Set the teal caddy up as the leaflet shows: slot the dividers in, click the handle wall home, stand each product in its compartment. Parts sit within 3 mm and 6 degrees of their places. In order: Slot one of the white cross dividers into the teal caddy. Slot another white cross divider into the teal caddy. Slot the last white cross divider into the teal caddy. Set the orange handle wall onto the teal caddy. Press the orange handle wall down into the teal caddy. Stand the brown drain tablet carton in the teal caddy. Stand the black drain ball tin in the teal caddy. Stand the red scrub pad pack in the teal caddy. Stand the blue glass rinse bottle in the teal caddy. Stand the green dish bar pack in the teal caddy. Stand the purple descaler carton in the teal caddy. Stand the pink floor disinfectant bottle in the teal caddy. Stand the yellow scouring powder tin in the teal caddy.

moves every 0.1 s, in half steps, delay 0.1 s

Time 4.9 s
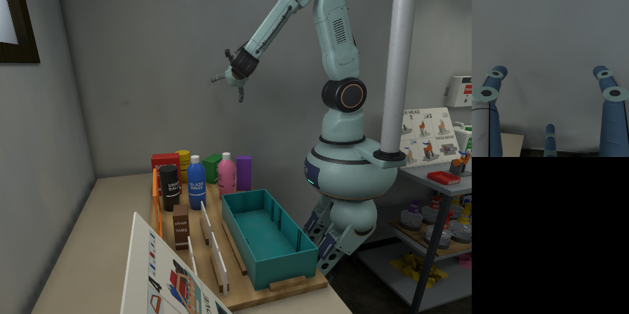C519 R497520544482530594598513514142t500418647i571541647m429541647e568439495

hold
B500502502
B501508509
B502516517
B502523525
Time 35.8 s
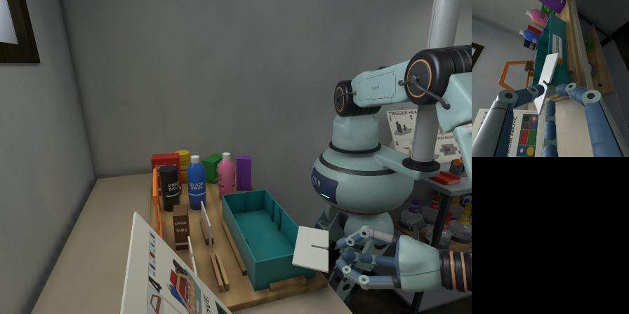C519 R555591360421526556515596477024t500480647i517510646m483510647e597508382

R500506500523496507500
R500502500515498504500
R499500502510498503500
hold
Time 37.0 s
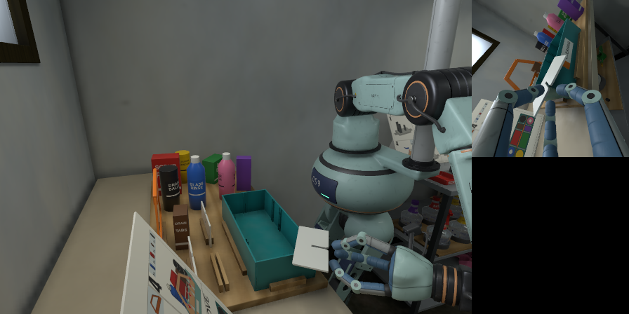C519 R552592362419512557510599493024t500480647i517510646m483510647e597517380

R482504511
R482500511
R482498513
R484500512
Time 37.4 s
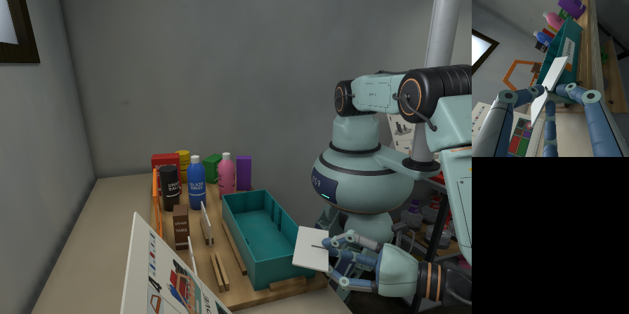C519 R548592365419512557510599493024t500480647i517510646m483510647e595516381

hold
hold
hold
R500500500
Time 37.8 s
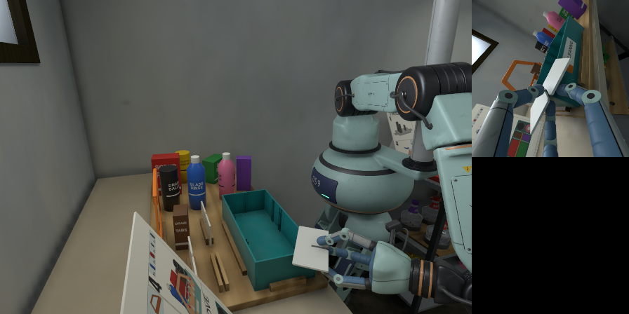C519 R546593366419512557510599493024t500480647i517510646m483510647e593515381

Rt500506500i496498500m504497500
hold
Rt500506500i496498500m504497500
Rt500506500i496498500m505498500
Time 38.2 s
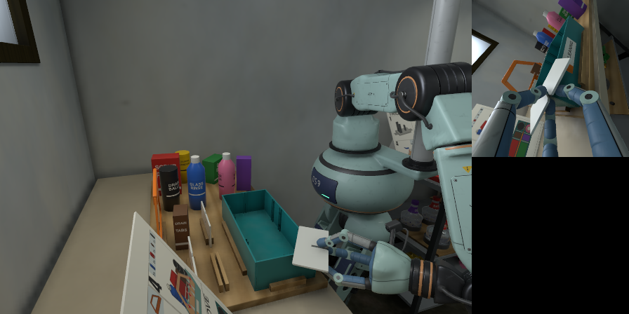C519 R546593366419512557510599493016t500485647i514508646m486508647e593515381

Rt500505500i496498500m505498500
Rt500501500i496498500m505498500
Ri496497500m501500500
Rt500500499i495497500
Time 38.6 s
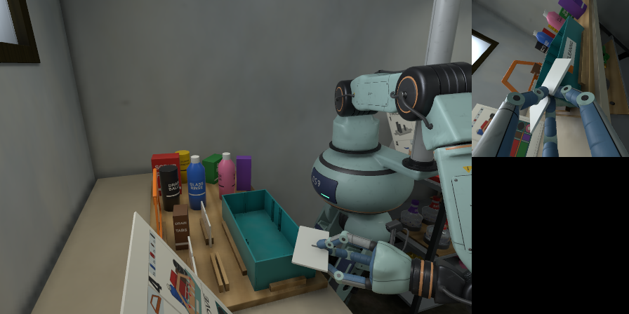C519 R546593366418512557510599493009t500488648i511506647m489506647e593515381

Ri495497500
Ri495497499
Rt500505498i495497497m505497498
Rt500510495i490493492m511493493
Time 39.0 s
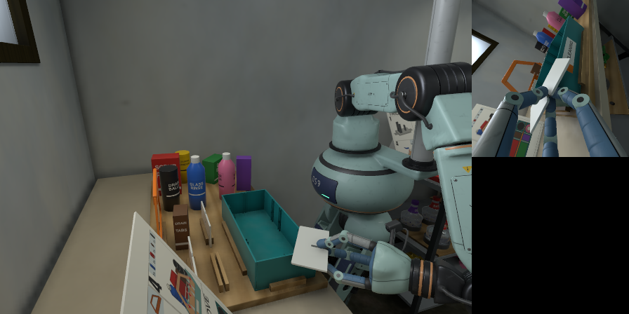C519 R546593366419512557510599493006t500487647i506505647m490506647e593515381

Rt500515492i485490488m517490489
hold
Rt500514493i485490489m515491490
hold
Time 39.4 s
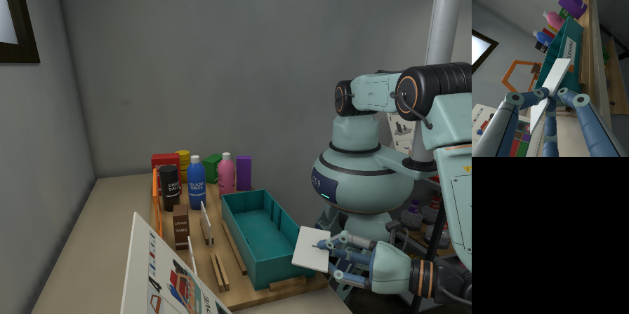C519 R546593366419512557510599493001t500490646i505504646m493505645e593515381

R500496500
R500478500t500514492i484490488m515490489
R500460500t500515492i484489488m516490489
R500450500
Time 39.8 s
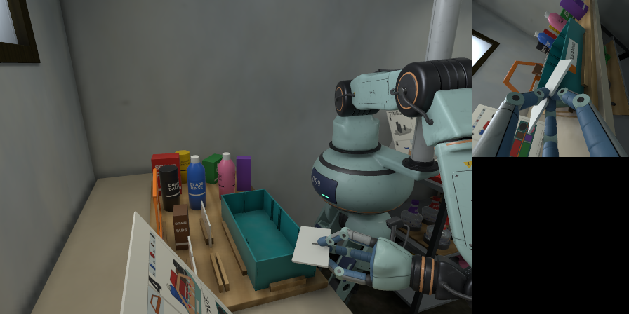C519 R546589366418512557510599493000t500490646i505504645m493504645e593513381

R500448500
R500448500
R500446500
R500448500
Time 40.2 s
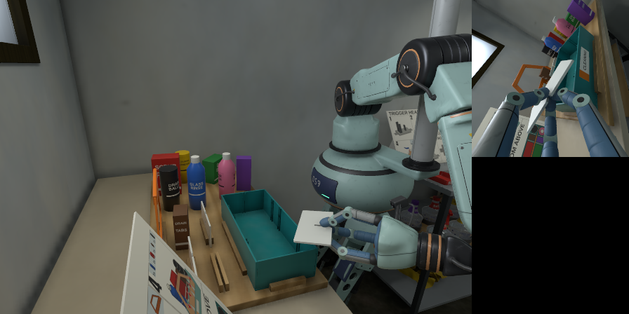C519 R546578366418512557510599493000t500490646i505504645m494504645e593503383

R500448500
R500450500
R498456501
R491474508500506494500
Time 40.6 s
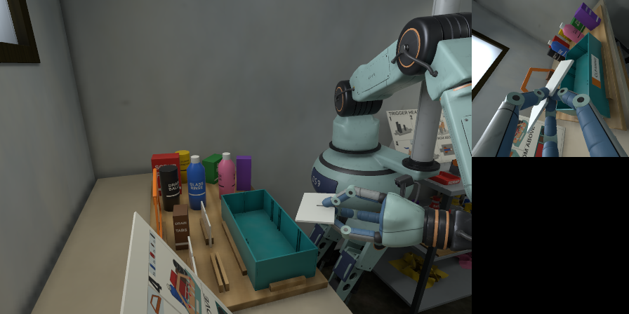C519 R546567366418512557510599493000t500490646i505504645m494504645e593494386

R486494519499512487500
R480508527499518481500
R475514535496524476500
R477514535495524474500
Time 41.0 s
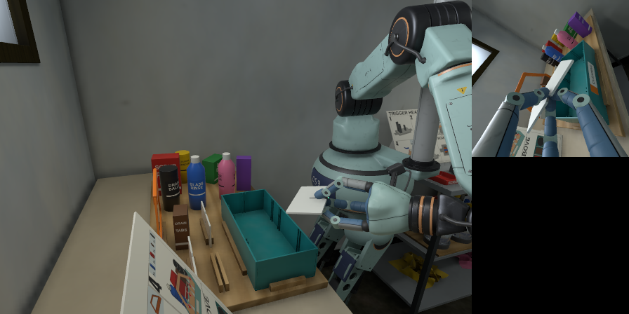C519 R543566371427521565520597491000t500490646i505504645m494504645e589490389

R479512536493524473500
R482512534491524473500
R485512531489524474500
R486512525489524474500
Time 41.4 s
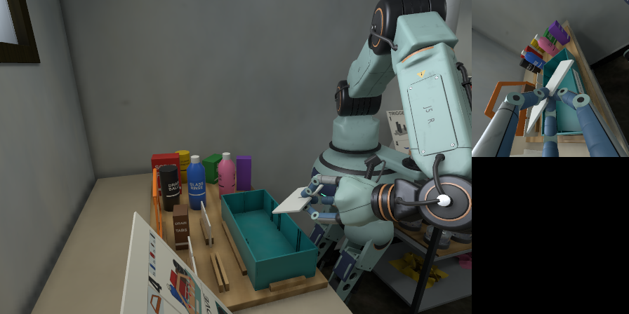C519 R539570379446539575537591480000t500490646i505504645m494504645e580485393

R489512524487522473500
R490510522484522475500
R490506520484522477500
R492506514484522477500
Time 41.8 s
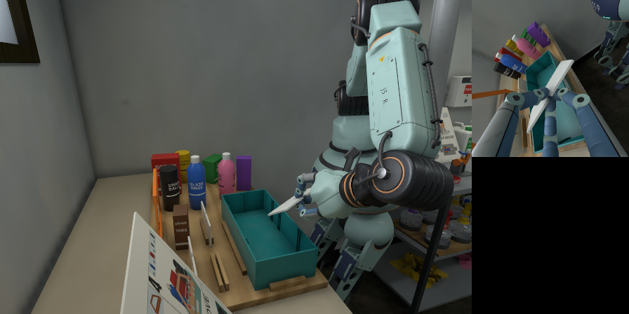C519 R537572384468555577549579464000t500490646i505504645m494504645e572480398

R492506512482522476500
R491502508479522479500
R490500505477522479500
R489498501476520481500
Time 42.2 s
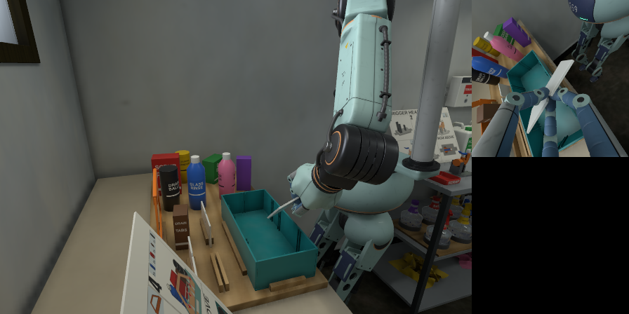C519 R536574386491570571554563444000t500490646i505504645m494504645e565476404

R490498499476520483500
R487496496473520484500
R483492493473520484500
R482488491473520486500
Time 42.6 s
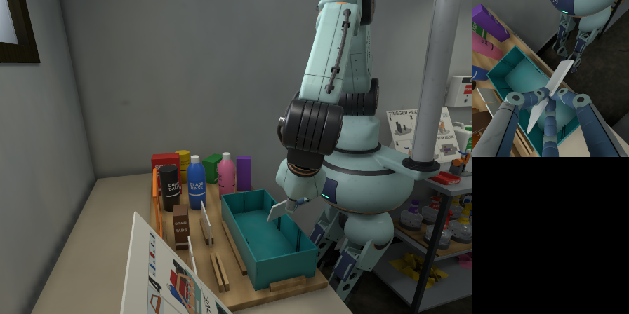C519 R534573385511582556551544426000t500490646i505504645m494504645e559471411

R480486490472520488500
R476484489472520490500
R473482486471520492500
R469478485471520494500
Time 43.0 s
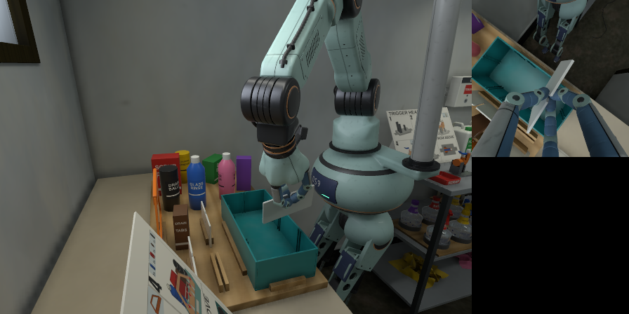C519 R530570382526590535542522412000t500490646i505504645m494504645e555467419

R467476486470520496500
R470480489475516499500
R476490491481512501500
R487514494490506499500
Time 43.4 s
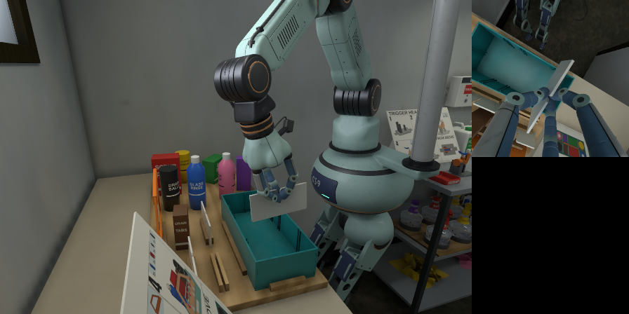C519 R523566379532594513530503405000t500490646i505504645m494504645e552463426

R496534499
R500542500
R502536501
R499520502
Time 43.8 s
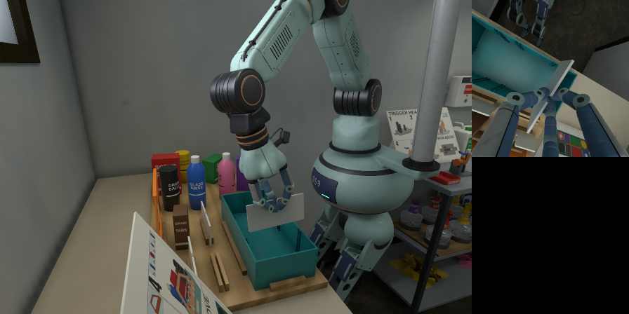C519 R522573378532594509529500404000t500490646i505504645m494504645e549465426

R499506502
hold
hold
hold
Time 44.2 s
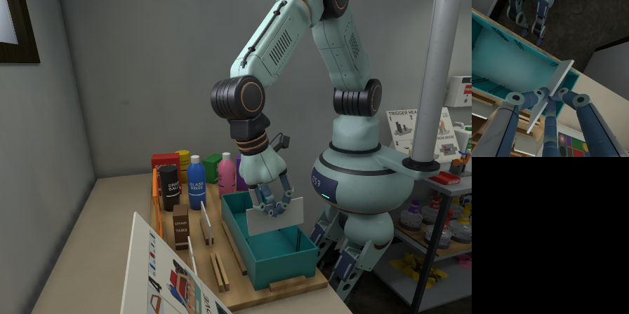C519 R522575378532594509528500404000t500490646i505504645m494504645e549466425

hold
hold
R500504500499496502500
R498510501499492504500
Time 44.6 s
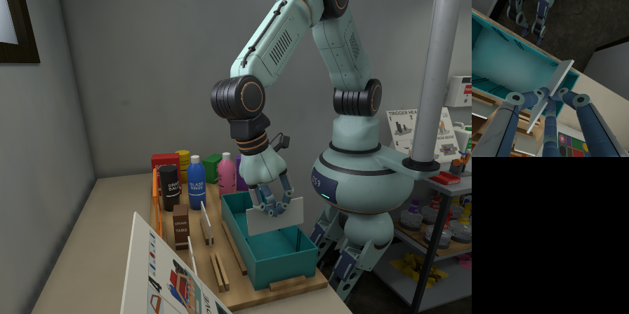C519 R522575378532594509529500404000t500490646i505504645m494504645e549466425

R496514501499494502500
R496514499500496500500
R494514498
R494516498
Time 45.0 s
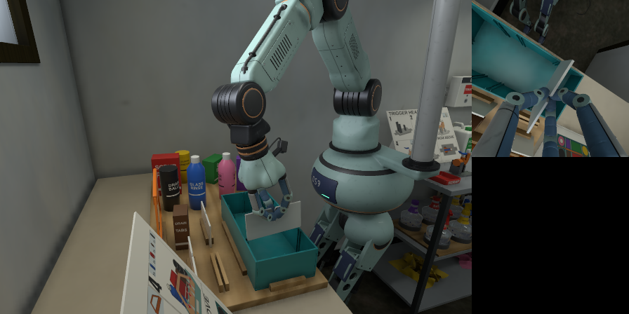C519 R521578378531595510533500406000t500490646i505504645m494504645e548467424

R496518499
R500518500499500502500
R504520501498500506500
R508526502499500510500
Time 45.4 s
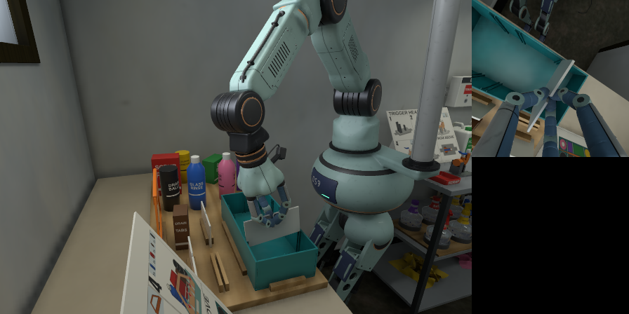C519 R521582378530595510533500406000t500490646i505504645m494504645e547469423

R506532500499500512500
R504536499500500508500
R504542501499500504500
R502542501
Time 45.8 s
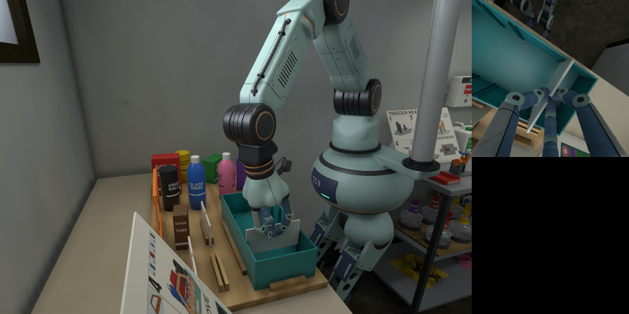C519 R522589378523597510533502406000t500490646i505504645m494504645e548470422

R500534500
R500522500
R500512500t500515491i485489489
R500504500
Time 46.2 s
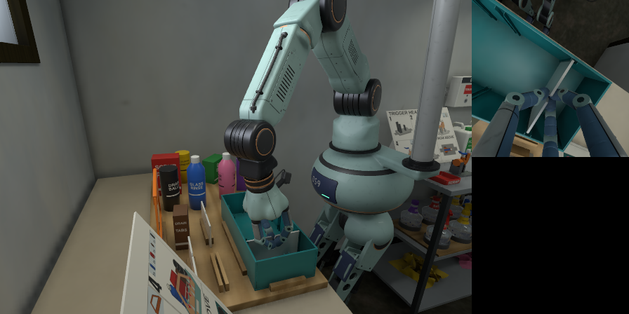C519 R522596378523597509533501406000t500490646i505504645m494504645e546474420

hold
hold
Rt500508496i492494495m508495495
Rt500500501i499500500m501500500
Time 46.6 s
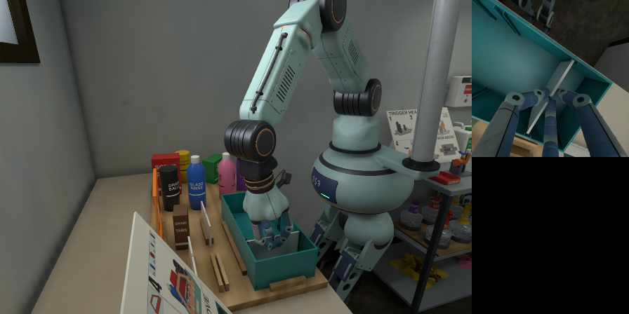C519 R522596378523597509533501406000t500490646i505504645m494504645e546474419

Rt500498500i502501500m498501500
Rt500496500i503502500m497502500
Rt500492499i509505500m493503500
Rt500491500i511505501m493503501
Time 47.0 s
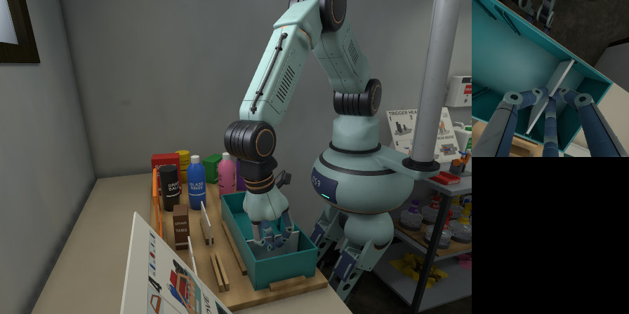C519 R522596378523597509533501406007t500486647i507506646m491506645e546474419

Rt500496500m494503501
Ri504501500m496502501
Ri501500500
hold
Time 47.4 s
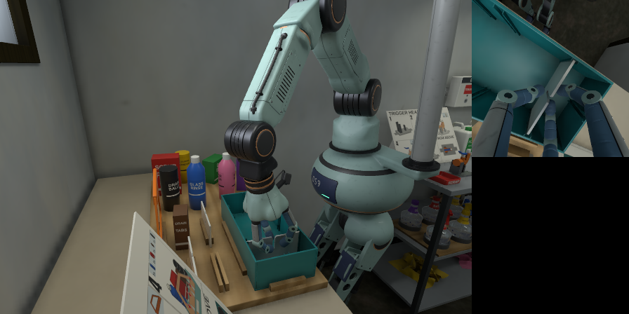C519 R522596378523597509533501406022t500481646i517510646m484509646e546474419

hold
hold
R500484500
R500458500
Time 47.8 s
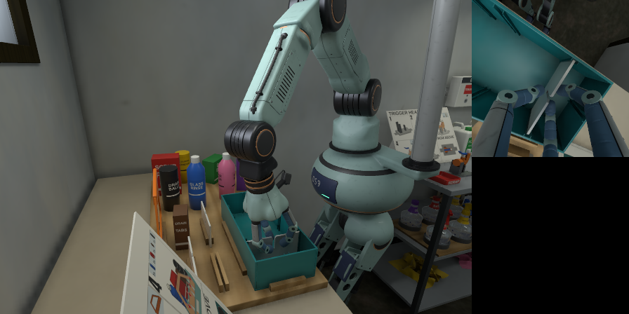C519 R522596378523597509533501406022t500481646i517510646m484509646e546474419

R500448500501508502500
R498462499505522504500
R492474498507532504500
R487480496507536506500
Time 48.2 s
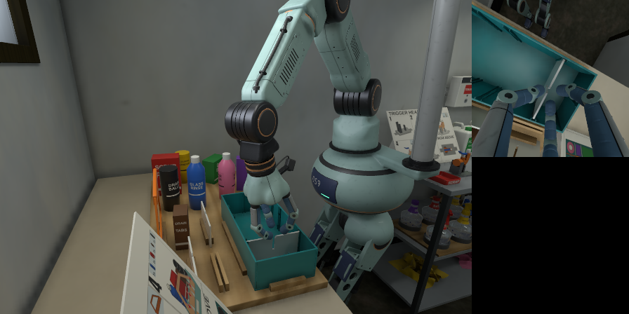C519 R522587378522597509522504403022t500481646i517510646m484509646e549469422

R482482497507536506500
R478482496507536506500
R476484495506536508500
R476488495506536508500
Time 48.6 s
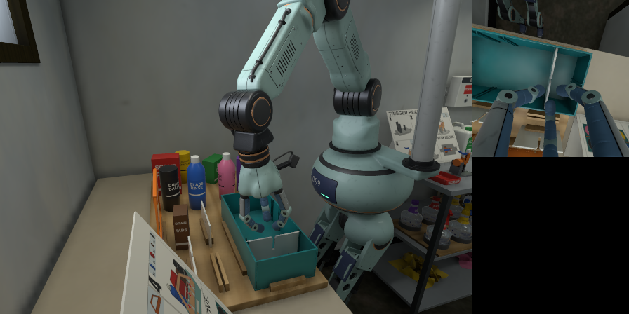C519 R517582377519598508494509401022t500481646i517510646m484509646e549467424

R474488495504538507500
R471490494504538507500
R469494493504536509500
R469496493504536509500
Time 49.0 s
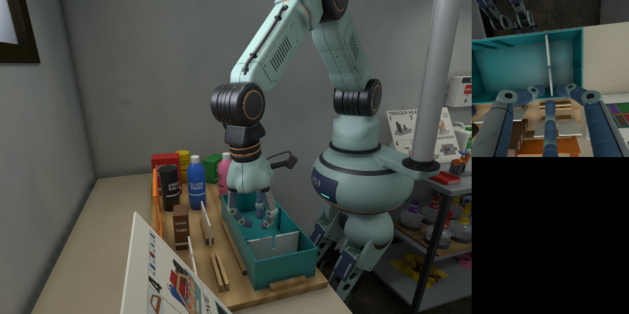C519 R511580376516599506465511407022t500481646i517510646m484509646e548467424

R467498493502536509500
R461500491502536509500
R458502488502536509500
R452504486500538508500
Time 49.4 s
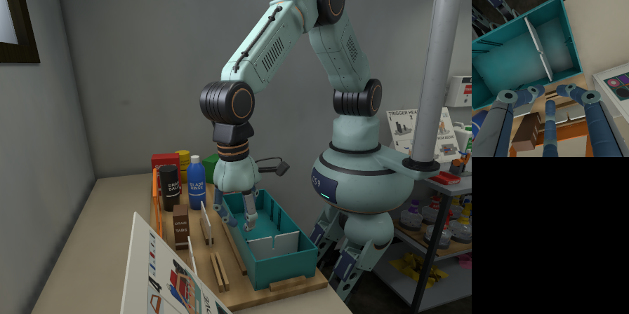C519 R503580374511599504440510420022t500481646i517510646m484509646e546469424

R448506485500538508500
R444508484500538508500
R443512481500536508500
R438514478500536508500
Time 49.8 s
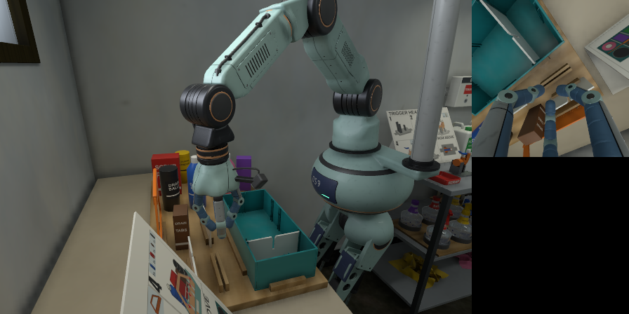C519 R491581370506600502419506441022t500481646i517510646m484509646e542475422

R442514479498536508500
R447512483498534506500
R462508487498528506500
R481506493498520506500
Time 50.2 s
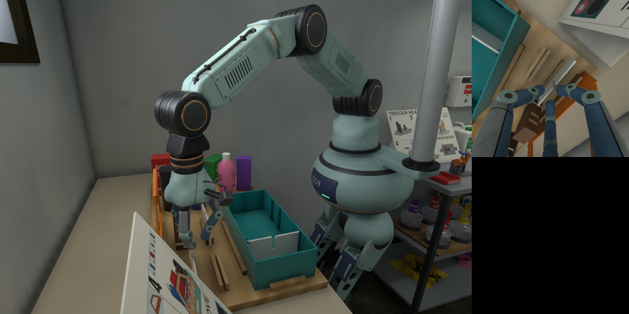C519 R479584366502600501407502464022t500481646i517510646m484509646e536486420

R493502496499512504500
hold
R500500500
hold
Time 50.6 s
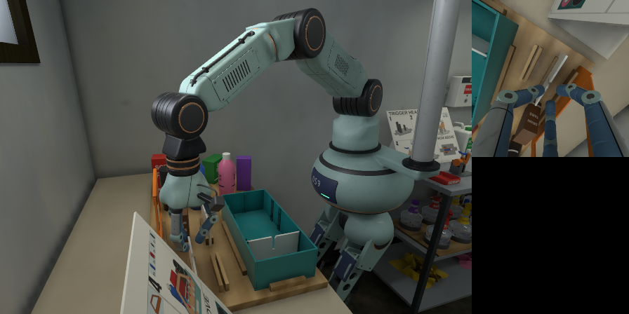C519 R477584365500600500404500472022t500481646i517510646m484509646e535487419

hold
hold
R500518500
R502536499
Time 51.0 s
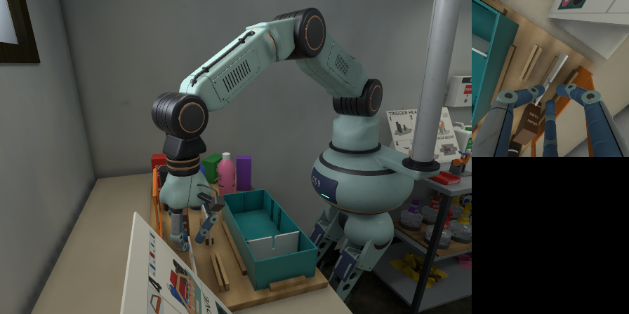C519 R477585365500600500404500472022t500481646i517510646m484509646e535487419

R502546499
R501542498
R500538500
R500526500
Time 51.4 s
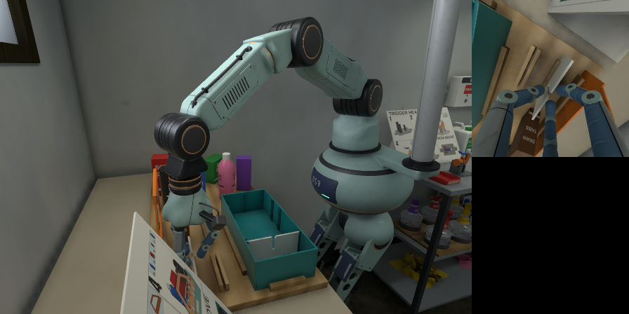C519 R477594365500600500404500472022t500481646i517510646m484509646e534492418

R500514500
hold
R500500500
hold
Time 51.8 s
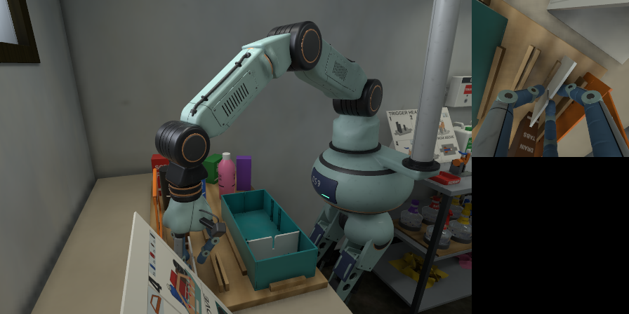C519 R477597365500600500404500472022t500481646i517510646m484509646e533494417

Rt500505500i496497500m504498500
hold
Rt500505500i496497500m504498500
Rt500505500i496497500m504497500
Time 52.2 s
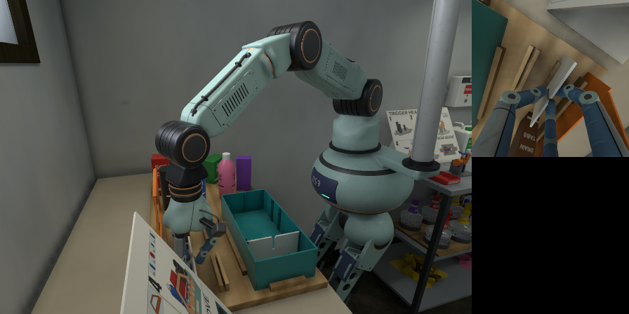C519 R477597365500600500404500472015t500485647i514508647m487508647e533494417

Rt500505500i496498500m504497500
Rt500505500i495498500m504497500
Rt500500499i497499500m505497500
Rt500499499i500500499m505497499
